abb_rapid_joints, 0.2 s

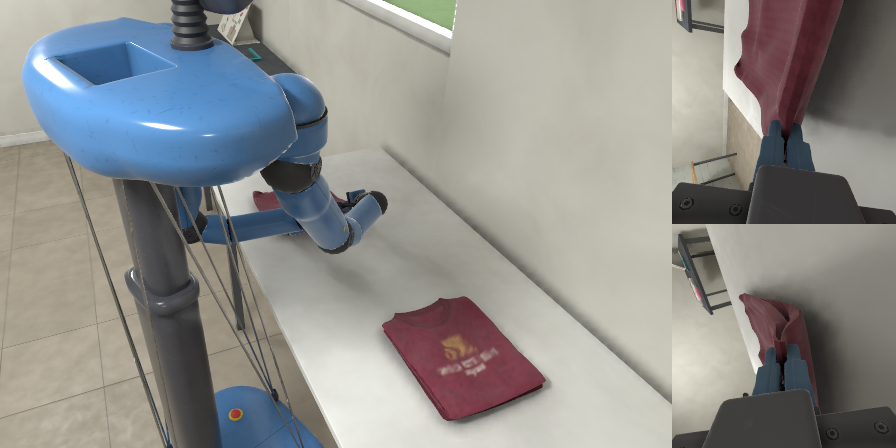R joints -24 29 52 55 -50 17, 611 174 83, 26 81 -53, -17 -51 -85, 8. L joints -29 -8 102 -56 -102 3, 403 243 83, 26 79 -56, -17 -53 -83, 7. Torso joints 723. Base. Camera -455 -917 1050, 56 60 -56, 74 -67 2
T_ROB_R: MoveAbsJ [-23.9,29.2,51.7,55.3,-50.1,16.7], vmax, fine, tool0;
T_ROB_R: g_MoveTo 8.0;
T_ROB_L: MoveAbsJ [-29.2,-8.2,102.5,-55.9,-101.7,2.8], vmax, fine, tool0;
T_ROB_L: g_MoveTo 7.1;
Set_torso [722.6];
Set_base [0.0,0.0,0.0];

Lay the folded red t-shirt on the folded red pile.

T_ROB_R: MoveAbsJ [-24.7,29.0,57.5,50.2,-53.1,23.5], vmax, fine, tool0;
T_ROB_R: g_MoveTo 6.3;
T_ROB_L: MoveAbsJ [-27.7,-8.4,107.4,-56.2,-103.2,-2.0], vmax, fine, tool0;
T_ROB_L: g_MoveTo 5.4;
Set_base [0.1,0.1,0.0];
